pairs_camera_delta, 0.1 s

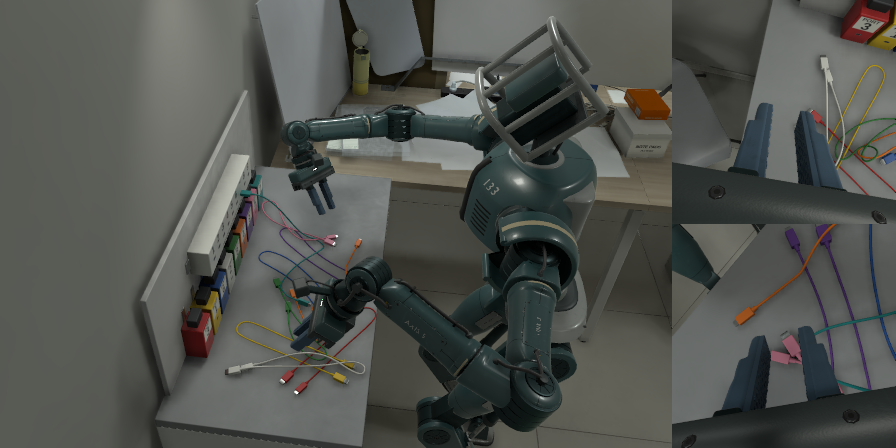R -27 -44 1663, 38 90 22, -73 44 -53, 25. L -66 208 1157, -58 57 59, 13 -65 75, 20. Base. Camera 1175, 2 -76 -65

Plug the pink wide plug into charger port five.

R: position x=+8 y=+9 z=+10 rotation rx=+0.2 ry=-7.3 rz=-6.2 | L: position x=+0 y=+0 z=+0 | base forward=+0 left=+0 turn_left=+0.0
